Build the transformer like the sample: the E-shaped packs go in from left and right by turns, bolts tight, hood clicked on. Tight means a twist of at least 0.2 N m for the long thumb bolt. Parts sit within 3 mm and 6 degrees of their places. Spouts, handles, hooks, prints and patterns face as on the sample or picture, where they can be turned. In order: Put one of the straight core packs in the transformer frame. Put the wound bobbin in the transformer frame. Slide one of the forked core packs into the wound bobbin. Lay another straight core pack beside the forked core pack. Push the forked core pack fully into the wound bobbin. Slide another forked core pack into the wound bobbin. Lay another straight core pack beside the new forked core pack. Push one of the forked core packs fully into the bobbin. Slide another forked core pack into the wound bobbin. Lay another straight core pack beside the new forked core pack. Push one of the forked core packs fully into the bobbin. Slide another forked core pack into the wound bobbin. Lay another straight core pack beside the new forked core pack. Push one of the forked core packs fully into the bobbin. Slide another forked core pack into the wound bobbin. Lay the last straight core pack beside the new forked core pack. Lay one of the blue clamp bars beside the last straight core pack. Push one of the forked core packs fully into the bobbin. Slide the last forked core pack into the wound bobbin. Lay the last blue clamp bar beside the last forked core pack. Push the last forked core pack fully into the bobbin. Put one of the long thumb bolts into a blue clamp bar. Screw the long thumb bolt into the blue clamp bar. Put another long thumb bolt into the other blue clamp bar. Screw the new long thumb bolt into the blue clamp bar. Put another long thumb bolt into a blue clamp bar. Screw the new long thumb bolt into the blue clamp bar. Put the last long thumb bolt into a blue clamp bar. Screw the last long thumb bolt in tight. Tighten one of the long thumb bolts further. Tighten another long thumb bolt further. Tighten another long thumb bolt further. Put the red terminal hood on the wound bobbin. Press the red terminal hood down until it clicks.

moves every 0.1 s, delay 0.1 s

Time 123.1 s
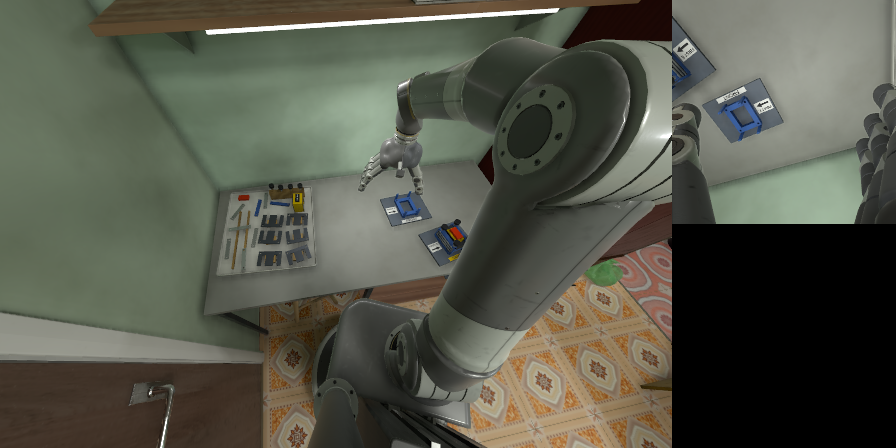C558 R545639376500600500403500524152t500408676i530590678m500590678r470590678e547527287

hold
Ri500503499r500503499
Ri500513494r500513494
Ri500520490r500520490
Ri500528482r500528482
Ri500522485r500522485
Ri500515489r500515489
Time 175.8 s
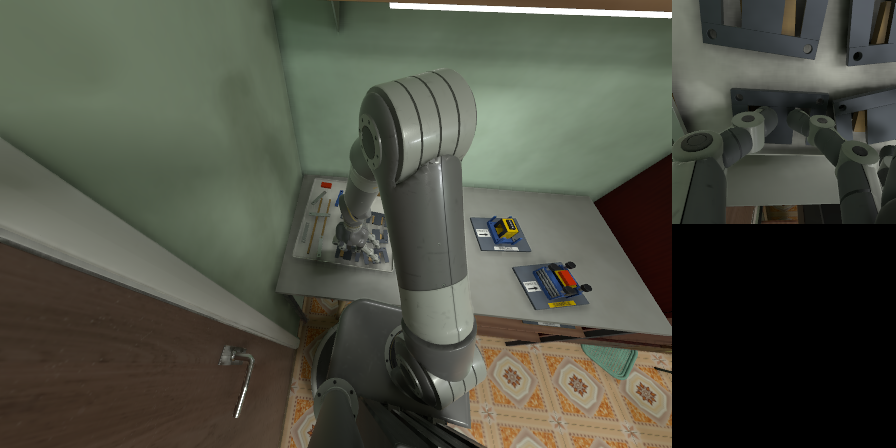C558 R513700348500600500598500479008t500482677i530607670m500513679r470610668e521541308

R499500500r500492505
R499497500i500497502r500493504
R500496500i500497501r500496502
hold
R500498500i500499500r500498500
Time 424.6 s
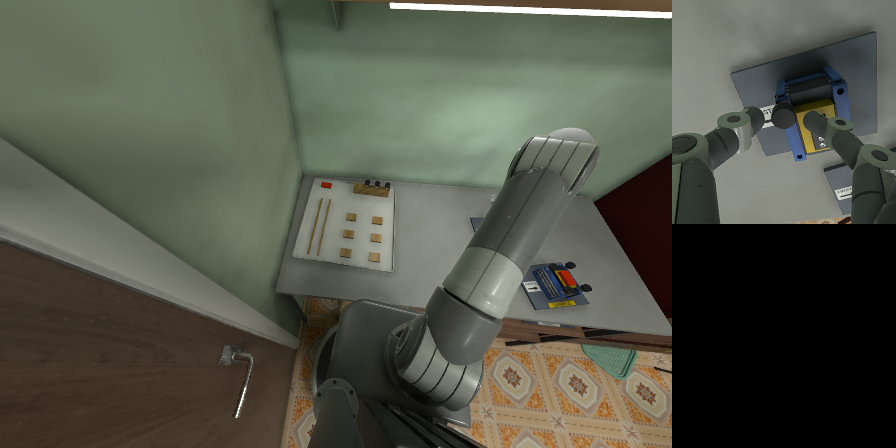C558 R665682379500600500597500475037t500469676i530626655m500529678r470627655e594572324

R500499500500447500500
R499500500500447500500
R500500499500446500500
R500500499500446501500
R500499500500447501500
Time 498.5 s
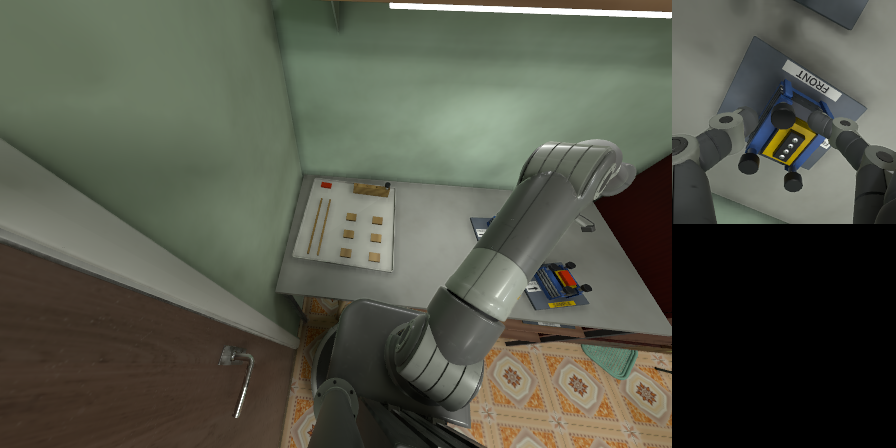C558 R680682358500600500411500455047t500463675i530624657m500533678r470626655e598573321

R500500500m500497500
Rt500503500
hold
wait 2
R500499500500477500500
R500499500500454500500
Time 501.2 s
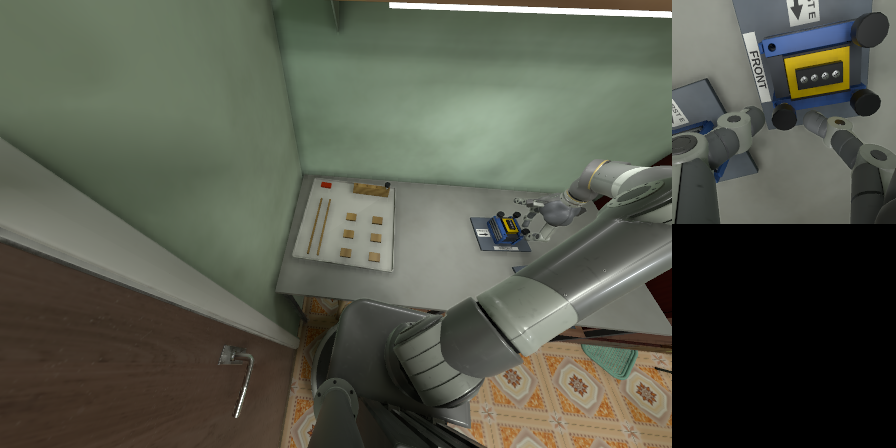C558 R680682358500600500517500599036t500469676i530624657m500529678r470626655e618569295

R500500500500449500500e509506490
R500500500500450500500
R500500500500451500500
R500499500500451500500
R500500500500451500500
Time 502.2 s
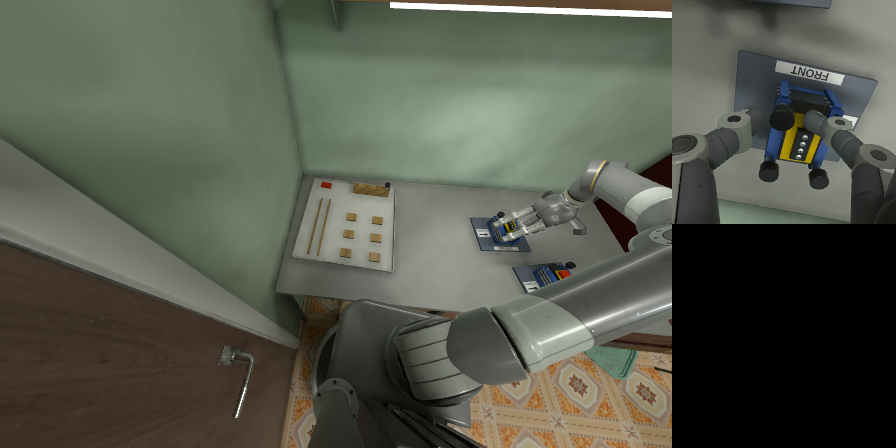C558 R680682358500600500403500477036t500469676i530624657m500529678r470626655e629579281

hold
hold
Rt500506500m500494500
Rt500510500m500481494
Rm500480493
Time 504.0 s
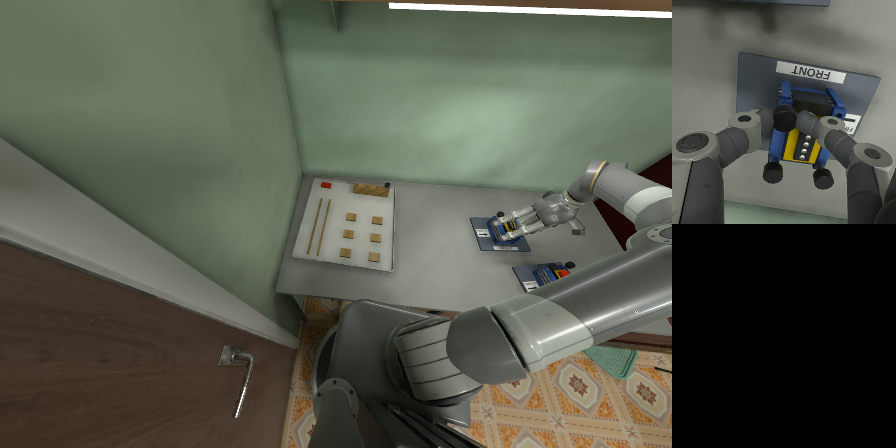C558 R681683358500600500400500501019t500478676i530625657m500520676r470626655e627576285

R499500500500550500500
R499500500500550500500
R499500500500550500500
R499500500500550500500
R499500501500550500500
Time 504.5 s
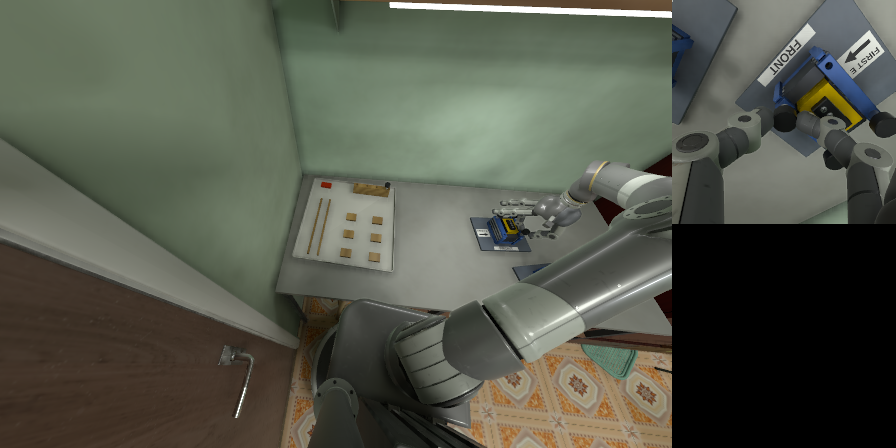C558 R681683358500600500445500584019t500479676i530625657m500521676r470626655e621572291

R499500501500551500500
R500500500500551500500e494497507
R500500501500551500500
R500500500500551500500
R500500500500551500500
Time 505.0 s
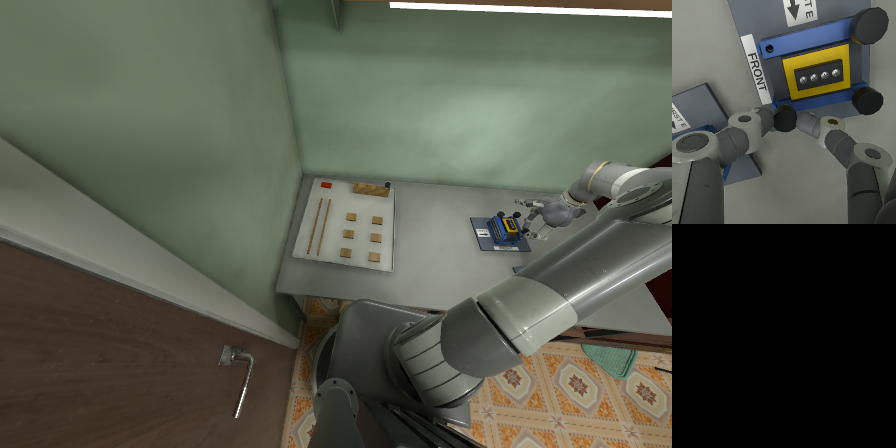C558 R680683358500600500540500592019t500479676i530625657m500521676r470626655e618570296

R500500500499552500500
R500500500499552500500
R500500500500552500500e493498509
R500500500500553500500
R500500500500554500500
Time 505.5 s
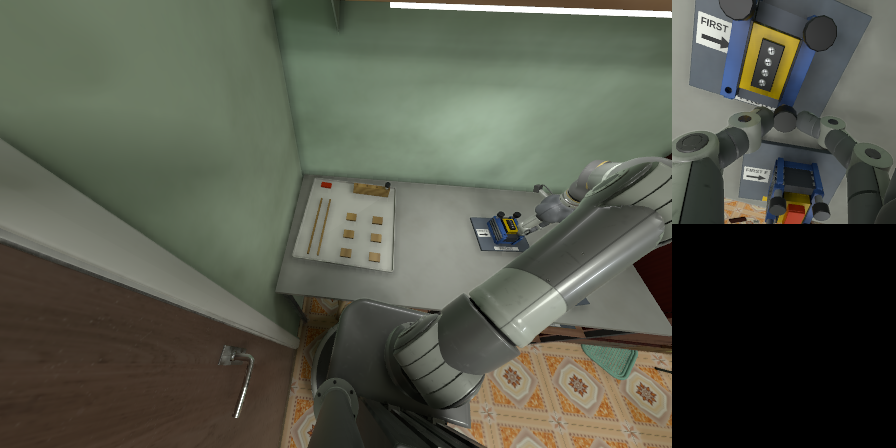C558 R681683358500600500599500515019t500479676i530625657m500521676r470626655e613569302

R500500500500554500500
R500500499500553500500
R500500499499553500500e492502511
R500500499499553500500
R500500499500554500500
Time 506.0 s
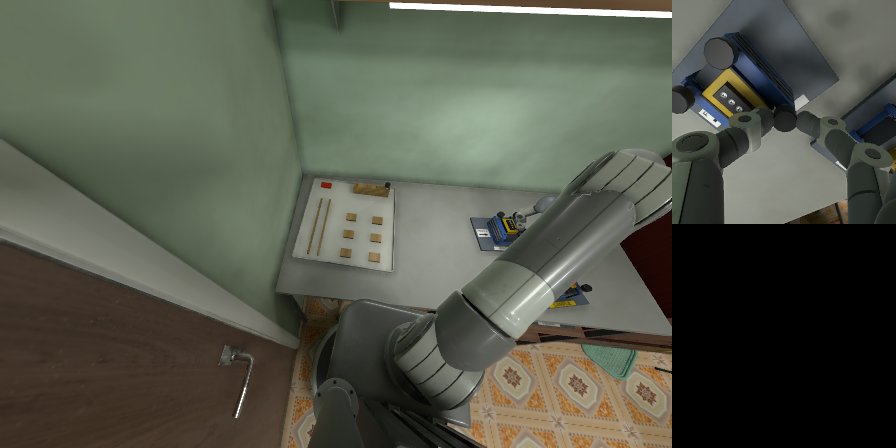C558 R681683358500600500563500422019t500479676i530625657m500521676r470626655e608569309

R499499499500554500500
R499499499500554500500
R499500499500553500500
R499499499500553500500
R499499499499554500500e491505512
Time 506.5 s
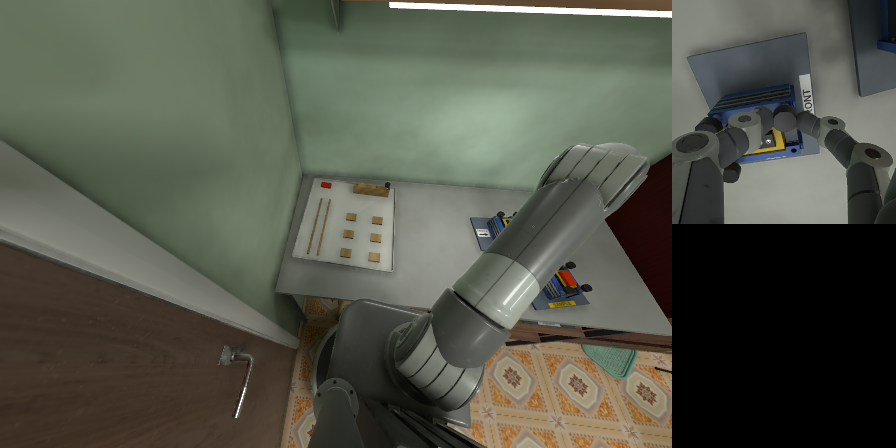C558 R681683358500600500464500407019t500479676i530625657m500521676r470626655e602571316

R499499499499552500500
R499499499500535500500
R499499499500513500500
hold
hold
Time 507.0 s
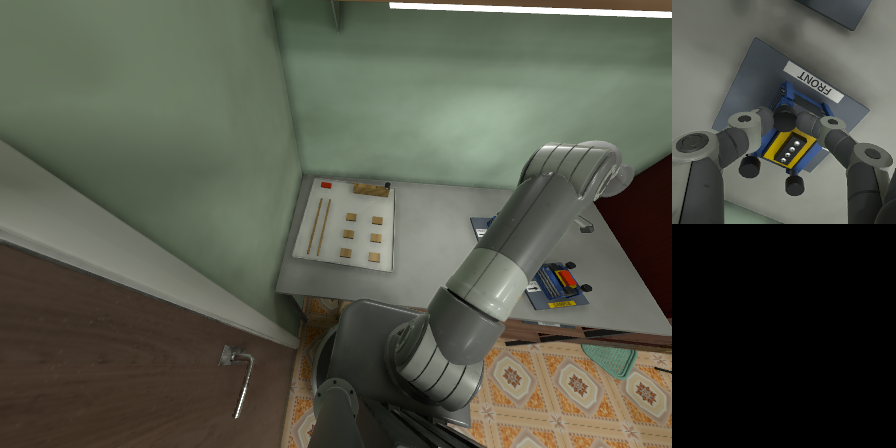C558 R681683358500600500410500456019t500479676i530624657m500521676r470626655e599573321

Rt500486500m500511500
Rt500480499m500511499
R499499500t500482498
Rt500489499m500507500
Rt500502500m500501502
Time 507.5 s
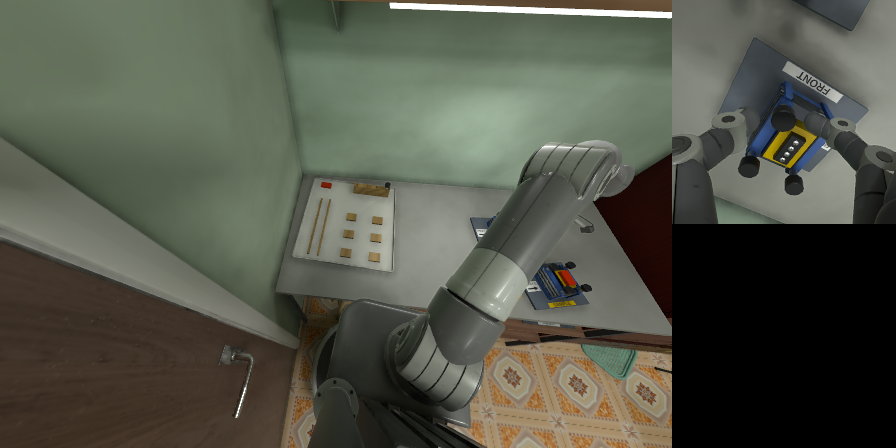C558 R681683358500600500410500456045t500463675i530624657m500530676r470626655e599573321

Rt500506501m500498502
Rt500507501
Rt500505501m500497501
Rt500503500
hold
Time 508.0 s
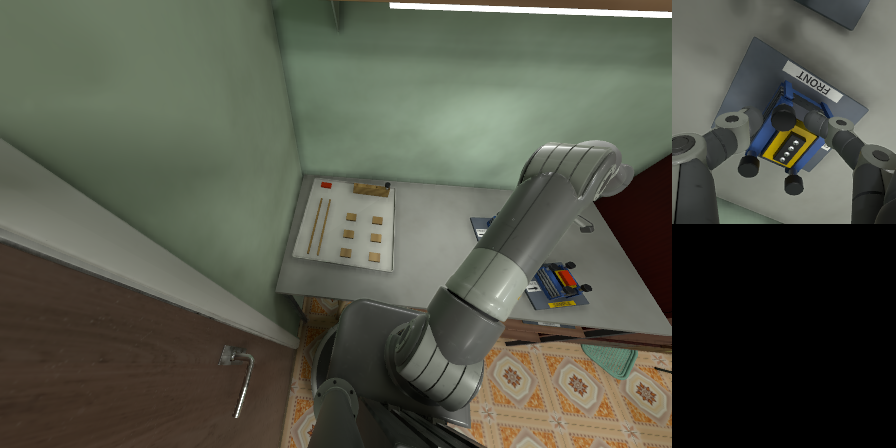C558 R681683358500600500411500455038t500468676i530624657m500529678r470626655e598573321

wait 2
R500499500500477500500
R500498500500454500500
R500498499500447500500
R500499500501446500500
R500499500501446500500
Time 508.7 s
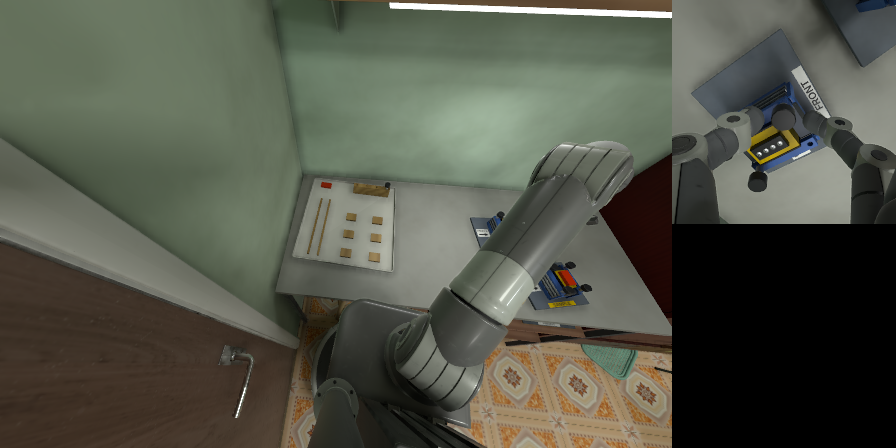C558 R680682358500600499448500414037t500469676i530624657m500529678r470626655e601571318

R500500499500446500500
R499500500500447500500e512497485
R500499501500447500500
R500499499500447500500
R500500500500447501500
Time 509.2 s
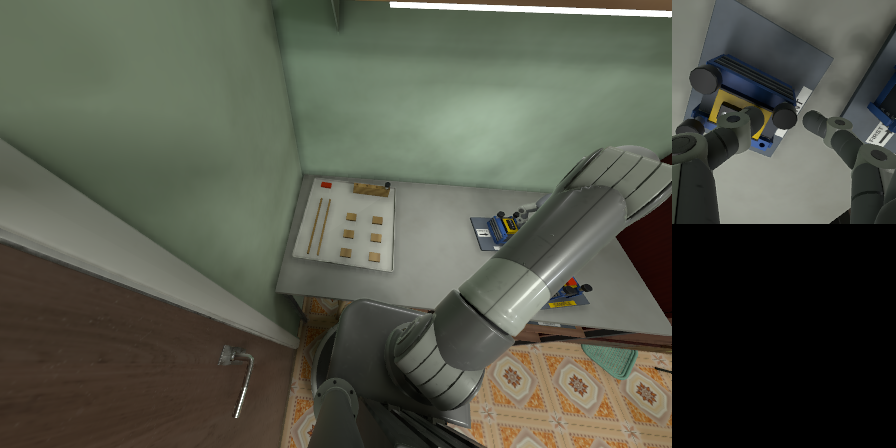C558 R681682358501600500548500412037t500469676i530625657m500529678r470626655e607568310

R500500500500446500500
R500500500500446500500
R499500500500447500500
R500500500500447500500
R500500500500447500500e512502486
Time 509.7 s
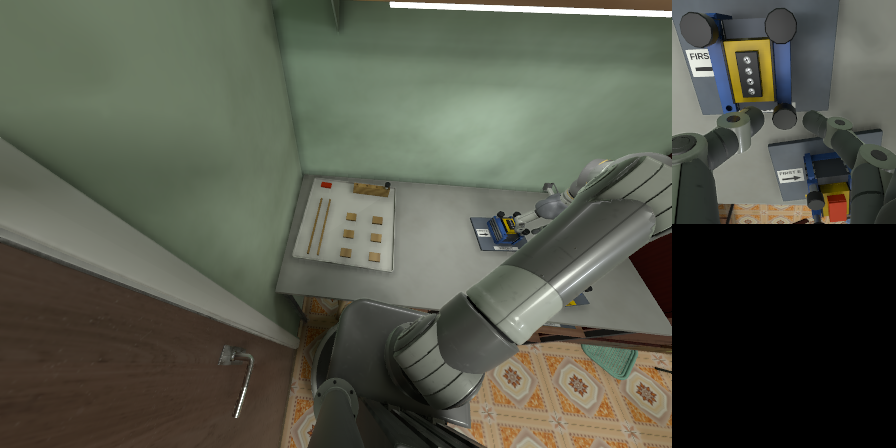C558 R680682358500600500600500498037t500469676i530625657m500529678r470626655e612568303

R500500499500448501500
R500500499500449501500
R500500500500449500500
R500500500500449500500
R500500500500449500500
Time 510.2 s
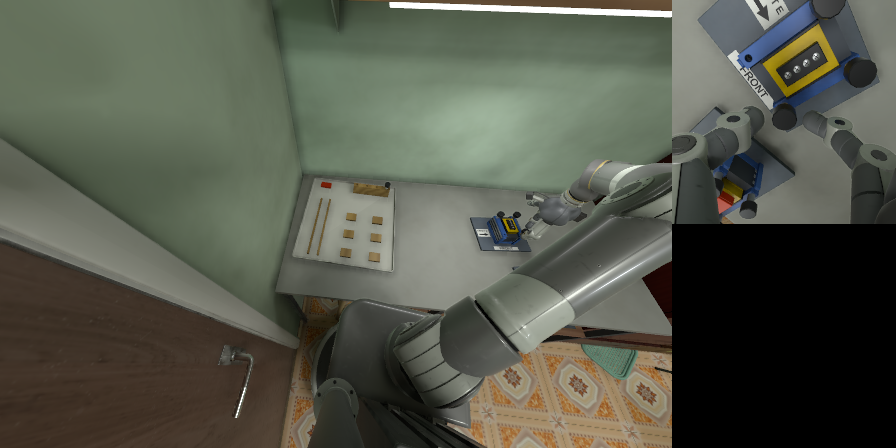C558 R681682358500600500554500584037t500469676i530625657m500529678r470626655e617569297

R500500500500449500500
R500500500500449500500
R500500500500449500500
R500500500500450500500
R499500500500450500500e508505490
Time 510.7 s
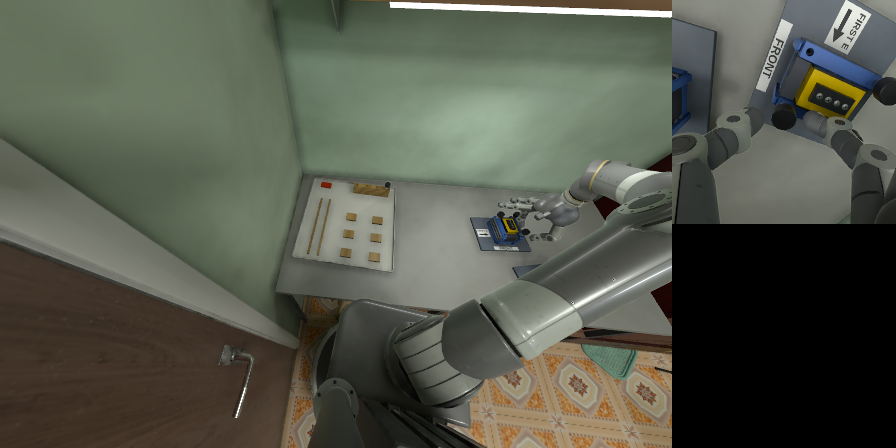C558 R681682358500600500459500591037t500469676i530625657m500529678r470626655e620571292

R500500500500451500500
R500500500500452500500
R500500500500451500500e509507490
R499501500500449500500e518517480
R500502500500450500500e522526474
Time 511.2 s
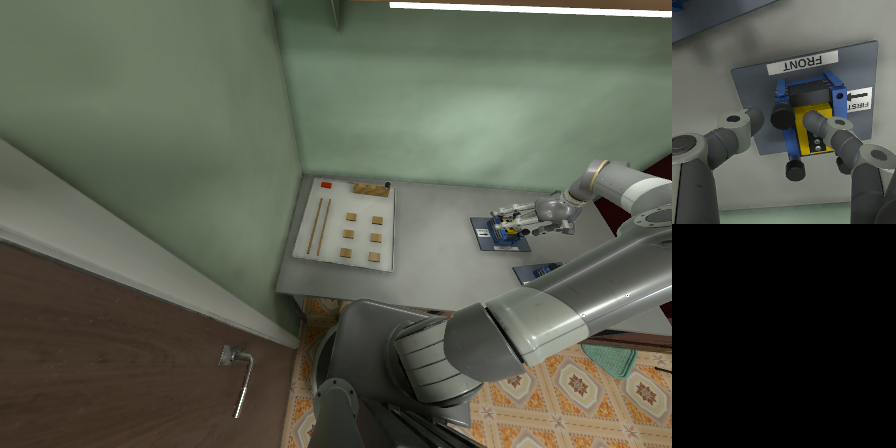C558 R680682358500600500402500518037t500469676i530625657m500529678r470626655e625574286

R501502500500466500500e515520482
R501500500500488500500
hold
hold
R500501500500500500500t500507500m500494500
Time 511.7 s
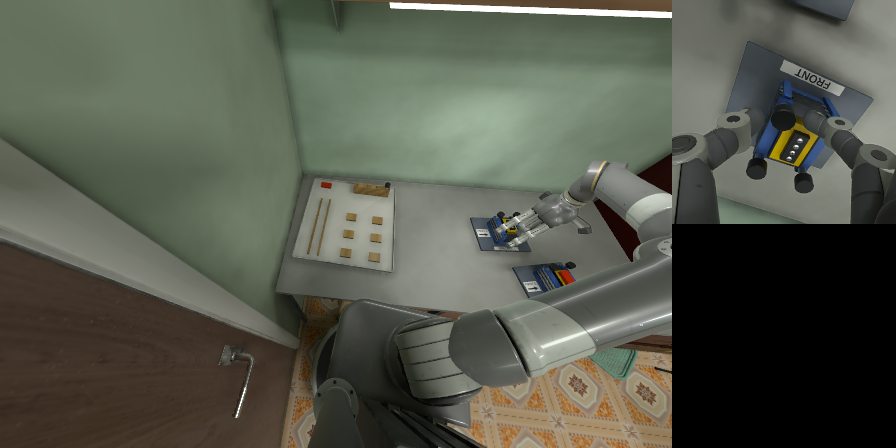C558 R681683358500600500405500467037t500469676i530625657m500529678r470626655e631581279

Rt500511500m500481494
Rm500480493
Rt500506500m500481492
Rt500507500m500481492
Rt500510499
Rt500513498
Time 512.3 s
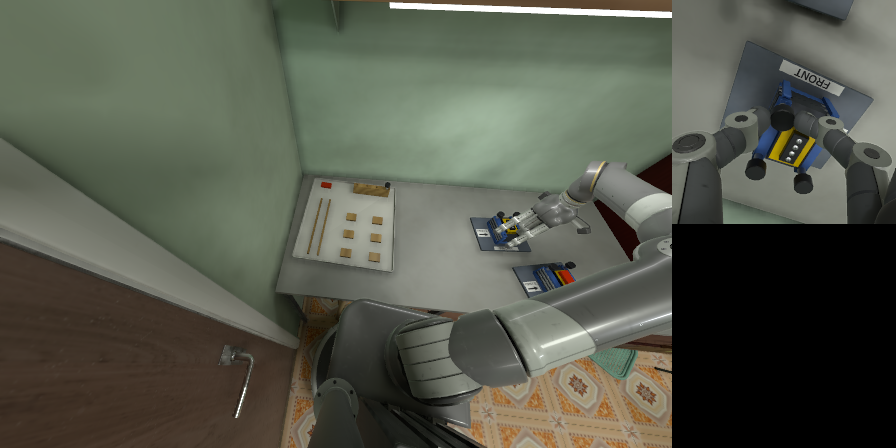C558 R680683358500600500405500467020t500476677i530625657m500519676r470626655e631581279

Rt500516496
Rt500518494
Rt500519492
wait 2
R498500499500523501500e491488512
R498500499500546501500e480476525
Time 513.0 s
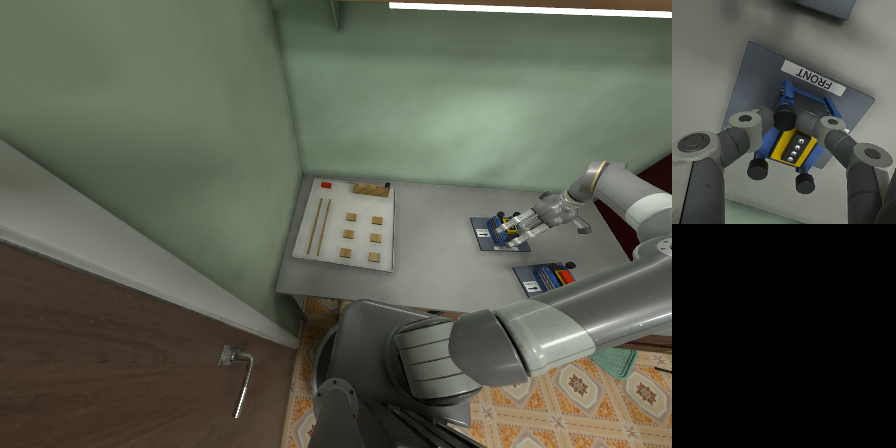C558 R681683359500600500404500472019t500479677i530625657m500521676r470626655e631581279

R499500500500552500500e480479525
R499500500500551500500
R499500500500550500500
R499500500500550500500
R498500500500550500500
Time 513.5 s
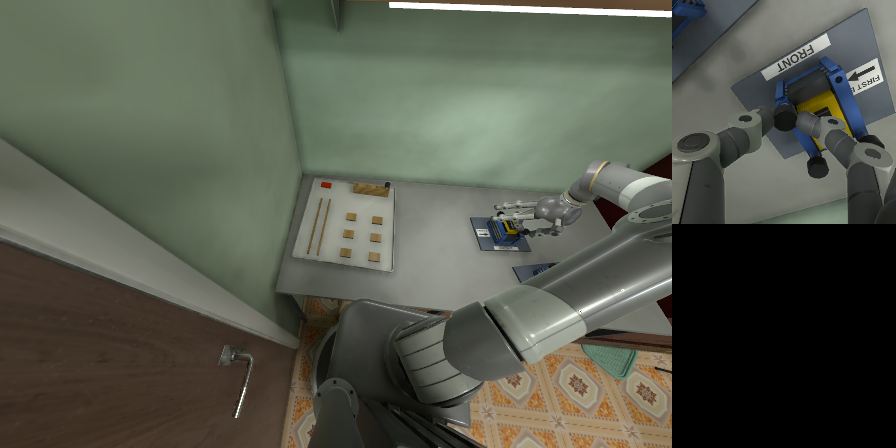C558 R681683358500600500423500564019t500479677i530625657m500521676r470626655e623573289

R499500500500550500500
R499500500500551500500
R499500500500551500500e494496508
R499500501500551500500
R499500501500551500500
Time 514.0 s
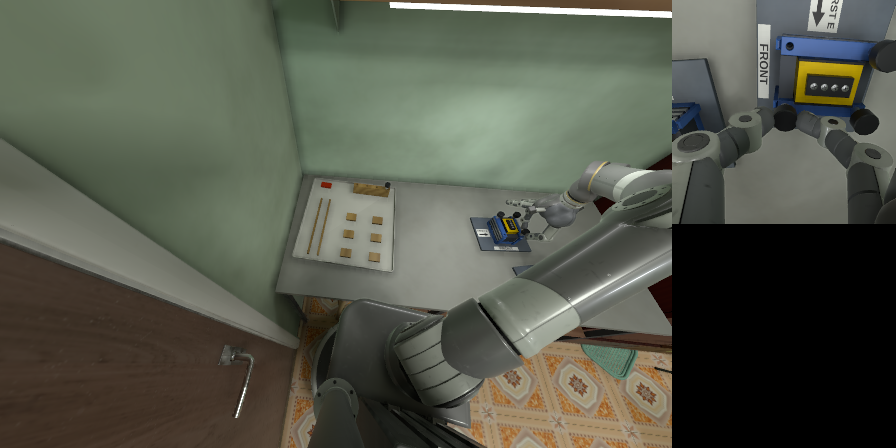C558 R681683358500600500511500599019t500479676i530625657m500521676r470626655e619570294

R499500501500551500500
R500500501500551500500
R500500501500551500500e494499508
R500500500500552500500
R500500500500553500500
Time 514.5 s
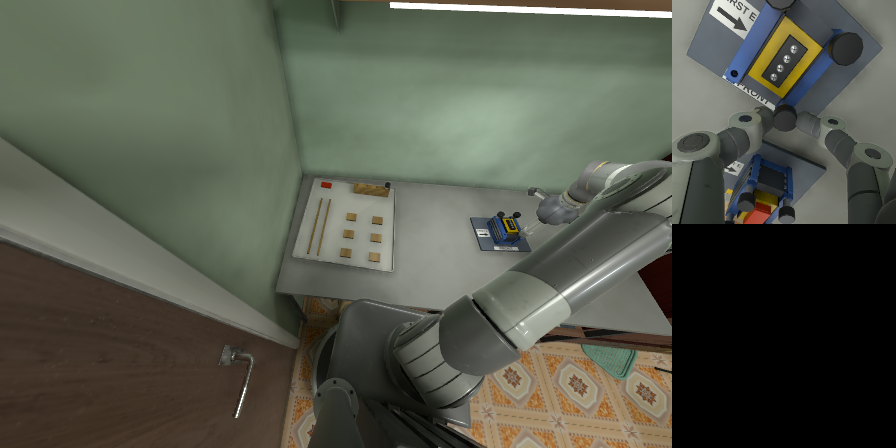C558 R680683358500600500590500544019t500479676i530625657m500521676r470626655e615569299

R500500500500553500500
R500500500500553500500
R501500500500553500500
R501500500499554500500
R500499500499554500500
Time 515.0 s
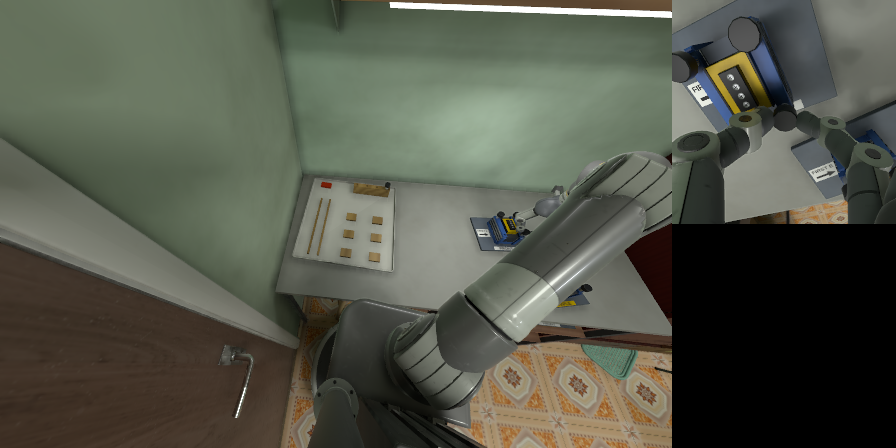C558 R680683358500600500584500445019t500479676i530625657m500521676r470626655e610568306

R500500499500554500500e492501510
R500500499500554500500
R500499499500553500500
R500499499500553500500
R500499499500553500500
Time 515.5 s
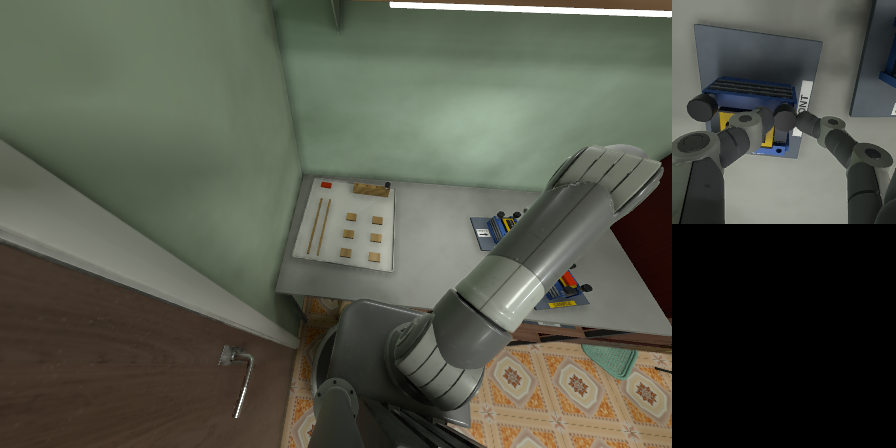C558 R680683358500600500494500400019t500479676i530625657m500521676r470626655e604570313

R500499499499554500500
R499499499499554500500e491505512
R499499499500552500500
R499499499500534500500
R499499499500512500500
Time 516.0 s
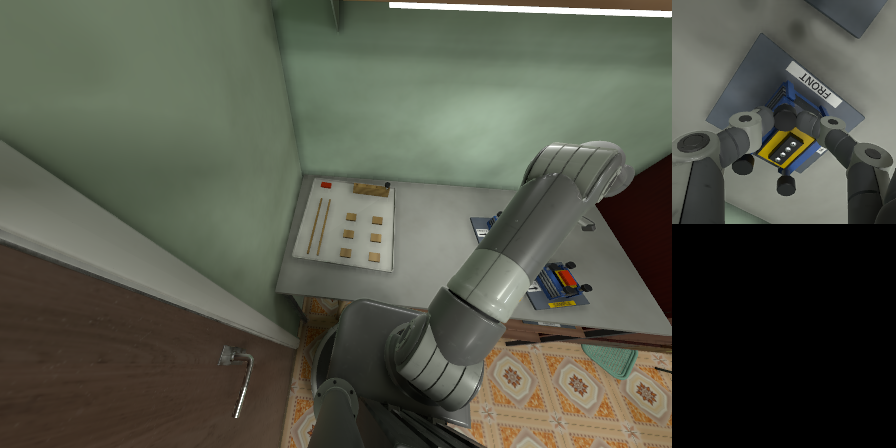C558 R681683359500600500413500451019t500479676i530625657m500521676r470626655e599573320

R499499499500502500500
hold
Rt500492500m500495498
Rt500480499m500512500
Rt500483498m500510499
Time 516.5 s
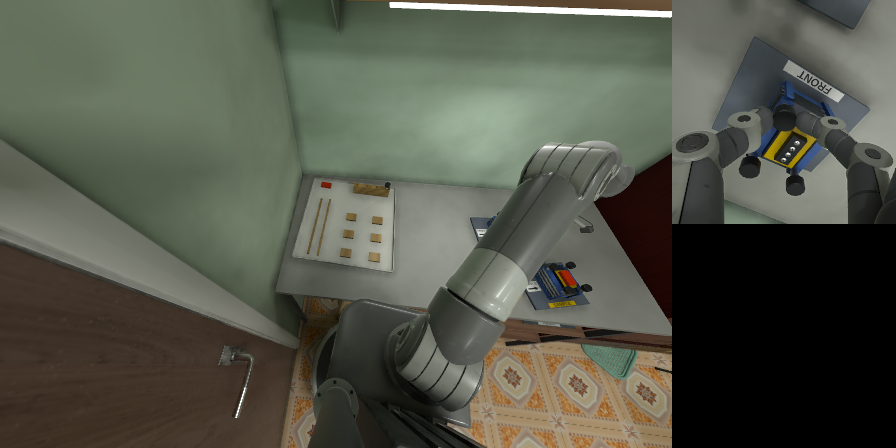C558 R681683358500600500410500456022t500476677i530625657m500521676r470626655e599573321

R500500500t500483498m500510499
Rt500498500m500505501
Rt500505501m500500502
Rt500508501m500498502
Rt500507500
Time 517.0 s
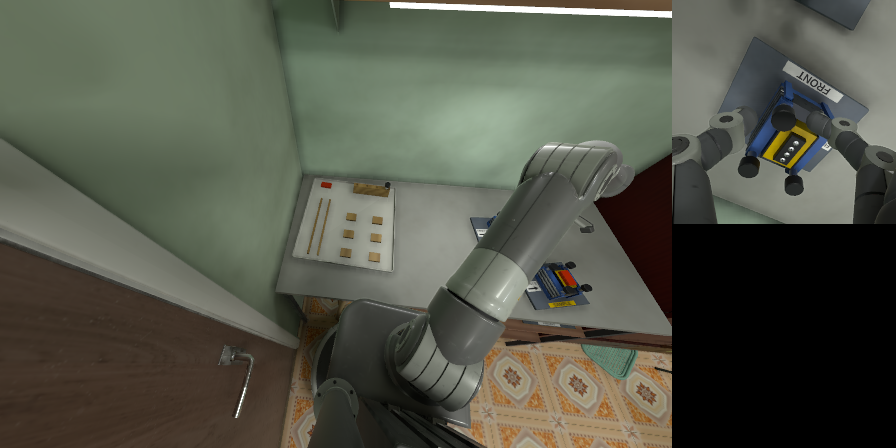C558 R681683358500600500410500455044t500464676i530625657m500531677r470626655e599573321

Rt500504500
hold
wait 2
R500498500500477500500
R500497500500453500500
R500498499500446500500
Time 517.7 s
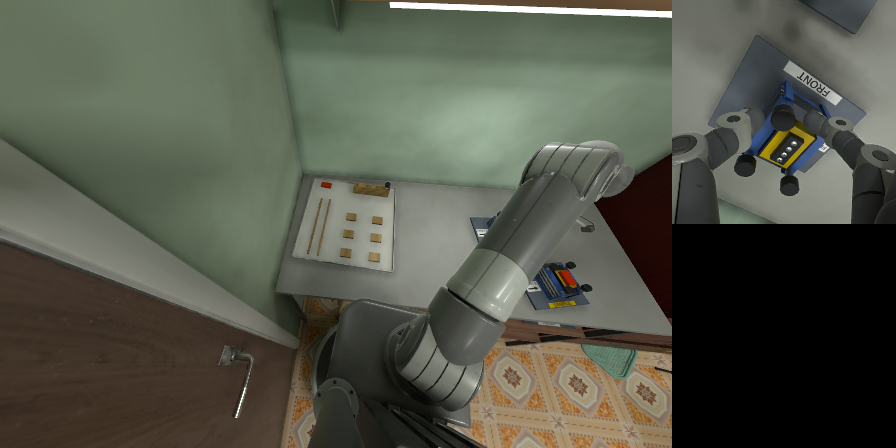C558 R680683358500600500418500443037t500469676i530625657m500529678r470626655e599572320

R500499500500447500500
R500500500500447500500
R500500500500446500500e512495484
R500499500500446500500
R500499500501447500500
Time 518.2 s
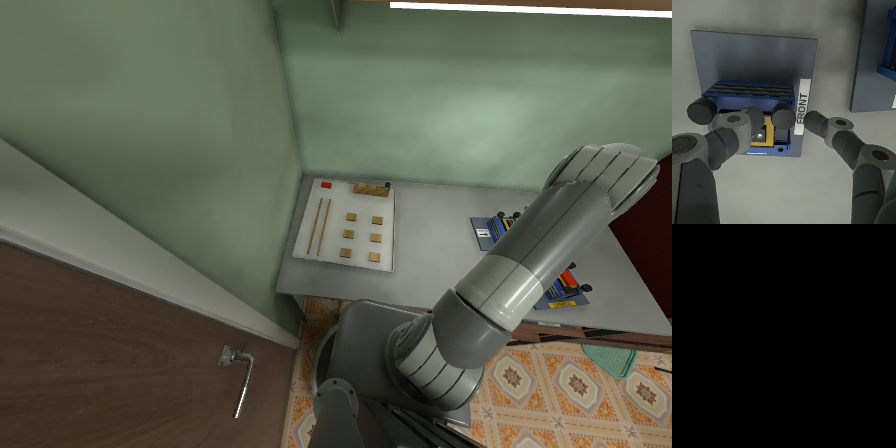C558 R681682358500600499509499400037t500469676i530625657m500529678r470626655e605569313

R499500500500447501500
R500500500500447501500
R500500500500446500500
R500500499500446500500
R500500500500447500500
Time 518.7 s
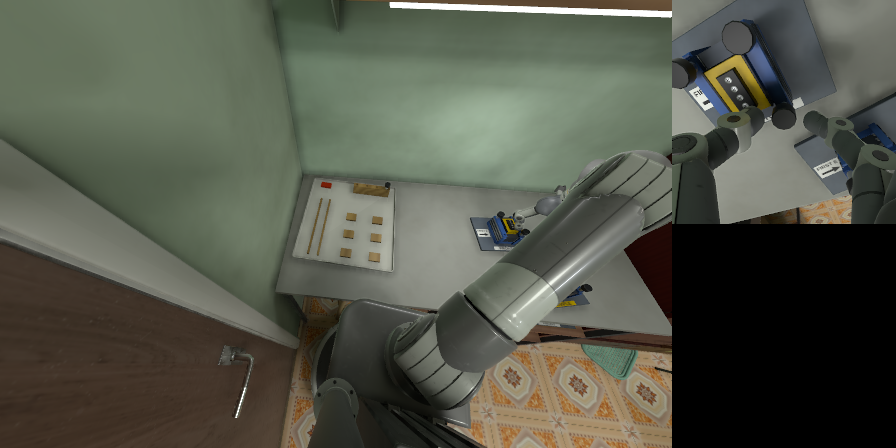C558 R680682358500600500591500458037t500469676i530625657m500529678r470626655e610568306

R500500500500447500500
R500500500500447501500
R500500500500448501500e511503486
R500500500500449500500
R500500499500450500500
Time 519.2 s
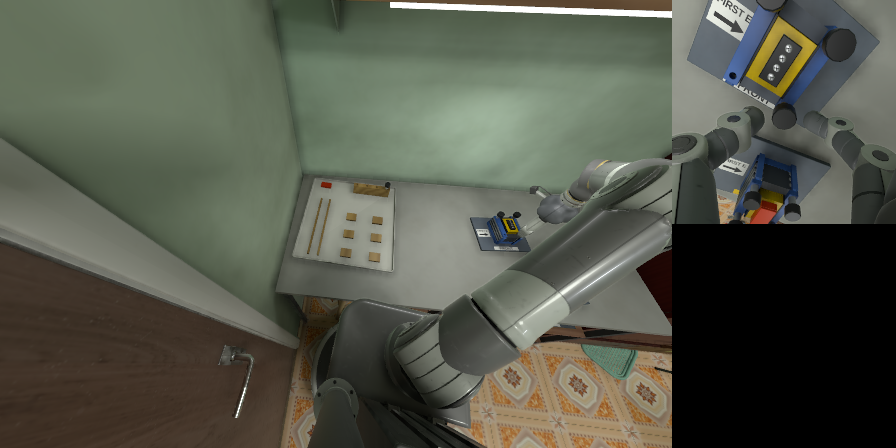C558 R681682358500600500582500557037t500469676i530625657m500529678r470626655e615569299

R499500500500449500500
R499500500500449500500
R500500499500449500500
R500500500500449501500
R500500500500449501500
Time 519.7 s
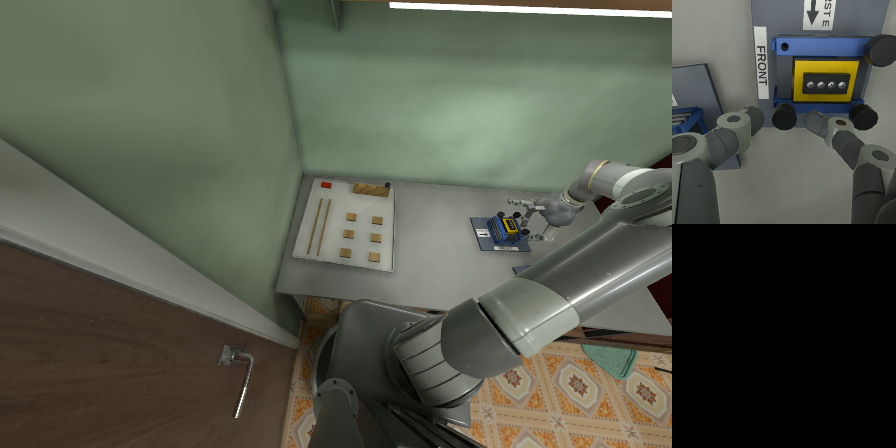C558 R680682358500600500497500600037t500469676i530625657m500529678r470626655e619570294

R500500500500450500500e508505490
R500500500500451500500
R501499500500451500500
R500500501500451500500
R499501500500451500500e509507488
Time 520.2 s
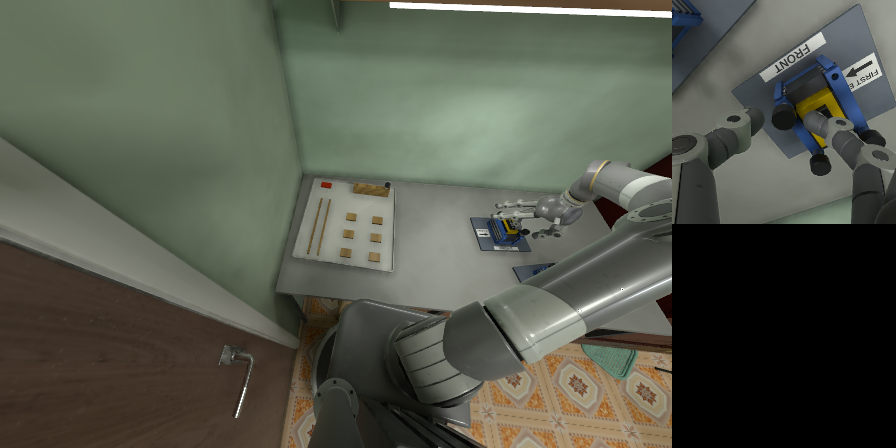C558 R681682358500600500416500554037t500469676i530625657m500529678r470626655e623573289

R499502500500449500500e517517479
R501502499500449500500e522525474
R501502500500466500500e516521481
R501500501501487500500
R499500501
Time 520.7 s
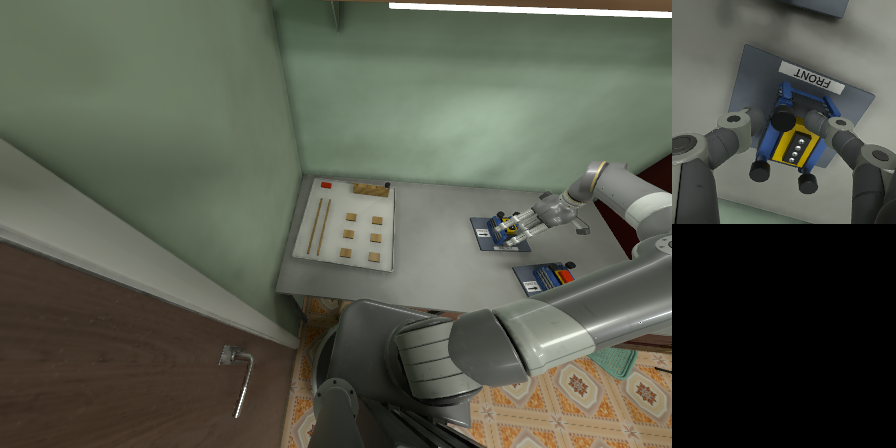C558 R680683358500600500405500469037t500469676i530625657m500529678r470626655e631582279

R499500500500501500500
Rt500506500m500493501
Rt500510500m500482495
Rm500480493
Rm500480492
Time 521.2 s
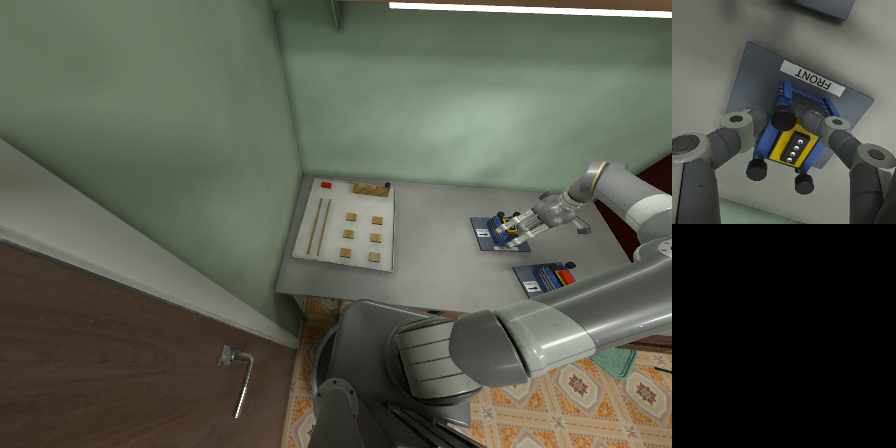C558 R681683358500600500405500467027t500473676i530625657m500523677r470626655e631582279

Rt500506500m500481492
Rt500509499m500481492
Rt500512498
Rt500515496
Rt500517495
Rt500518493
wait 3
